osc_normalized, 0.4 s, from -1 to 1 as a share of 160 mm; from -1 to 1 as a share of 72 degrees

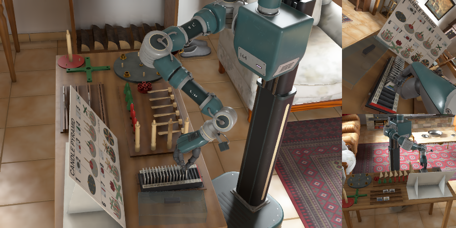R 426 84 76, 6 -4 -100, 86 -50 7, 0, tips 15 38 124, 24 51 126, 6 53 125, -10 42 56, -22 42 51. Base. Camera 1134 878 1155, -48 -61 -63, -81 59 5

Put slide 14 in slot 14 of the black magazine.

[-0.001, 0.000, -0.027, 0.000, 0.000, 0.000, 1.00, -0.001, -0.016, 0.005, 0.003, 0.010, 0.001, 0.000, 0.000, 0.000, 0.000, 0.000, 0.000, 0.000, 0.000, 0.000, 0.000, 0.000, 0.000]
